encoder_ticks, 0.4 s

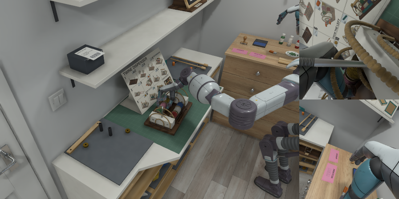R joints -1 90 89 138 101 -100 48, 431 -370 360, 0 0 -100, 100 0 0, 119, tips 21 -14 152, 30 130 154, 6 130 155. L joints 118 82 -89 104 36 -82 37, 675 705 55, -24 58 -78, -93 -37 0, 21, tips 20 -29 153, 22 -86 154, 9 -56 79. Torso joints 291. Base. Camera -104 1552 1034, 57 -53 -63, -69 -72 -1
2037,3067,3059,3613,3201,909,2597,119,21,-14,152,30,130,154,6,130,155,3395,2986,1035,3237,2453,1117,2472,21,20,-29,153,22,-86,154,9,-56,79,291,0,0,2048

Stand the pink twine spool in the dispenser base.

2038,3066,3060,3613,3202,908,2596,119,21,-14,152,30,130,154,6,130,155,3403,2984,1048,3247,2439,1083,2454,23,21,-28,153,22,-87,154,9,-56,79,291,0,0,2048
